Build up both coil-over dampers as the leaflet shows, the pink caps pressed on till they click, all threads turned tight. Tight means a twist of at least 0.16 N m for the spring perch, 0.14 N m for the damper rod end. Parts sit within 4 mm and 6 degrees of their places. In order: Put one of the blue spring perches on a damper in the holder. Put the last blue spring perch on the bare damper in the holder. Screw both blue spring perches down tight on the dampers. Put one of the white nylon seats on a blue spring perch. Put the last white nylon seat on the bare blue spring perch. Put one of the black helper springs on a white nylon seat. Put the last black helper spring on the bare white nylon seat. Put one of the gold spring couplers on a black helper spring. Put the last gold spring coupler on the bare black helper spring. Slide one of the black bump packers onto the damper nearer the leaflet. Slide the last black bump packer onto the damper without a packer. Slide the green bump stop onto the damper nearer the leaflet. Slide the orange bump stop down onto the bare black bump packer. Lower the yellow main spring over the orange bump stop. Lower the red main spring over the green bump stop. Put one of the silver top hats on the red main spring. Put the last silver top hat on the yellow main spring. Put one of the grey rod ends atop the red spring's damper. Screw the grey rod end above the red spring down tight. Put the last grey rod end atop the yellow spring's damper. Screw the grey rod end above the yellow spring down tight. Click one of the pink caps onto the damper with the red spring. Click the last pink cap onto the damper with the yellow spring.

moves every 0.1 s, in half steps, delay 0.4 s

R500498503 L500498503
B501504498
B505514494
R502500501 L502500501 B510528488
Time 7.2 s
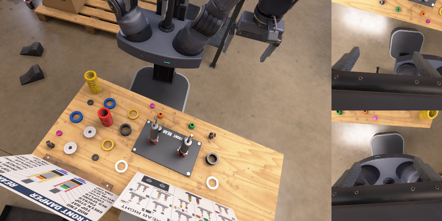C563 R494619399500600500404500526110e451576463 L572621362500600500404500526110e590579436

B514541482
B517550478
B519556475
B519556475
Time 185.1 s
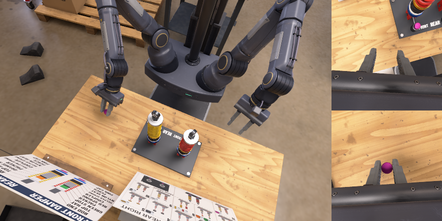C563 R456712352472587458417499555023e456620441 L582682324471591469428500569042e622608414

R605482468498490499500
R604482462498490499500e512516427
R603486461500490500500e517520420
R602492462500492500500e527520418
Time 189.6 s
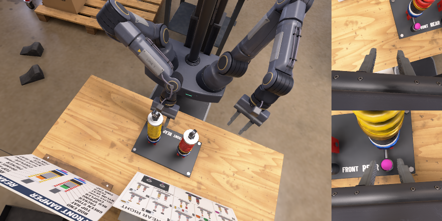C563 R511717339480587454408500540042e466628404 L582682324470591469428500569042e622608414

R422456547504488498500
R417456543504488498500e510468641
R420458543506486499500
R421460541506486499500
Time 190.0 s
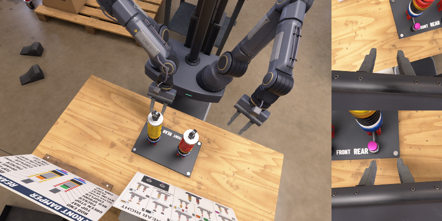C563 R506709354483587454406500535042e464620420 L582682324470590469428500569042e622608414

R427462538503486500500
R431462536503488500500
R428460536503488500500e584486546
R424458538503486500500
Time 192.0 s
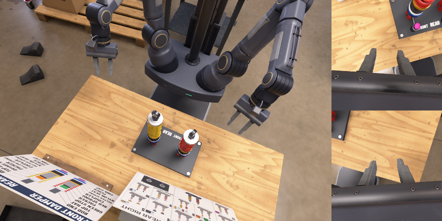C563 R451681381497591458400500506042e493607470 L582681324470591469428500569042e622608414

hold
hold
hold
hold
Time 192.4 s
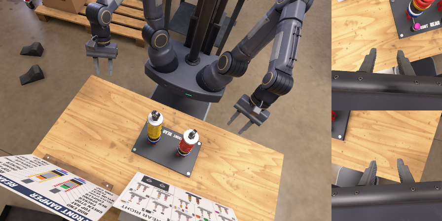C563 R451681381497591458400500506042e493607470 L582681324470591469428500569042e622608414

done
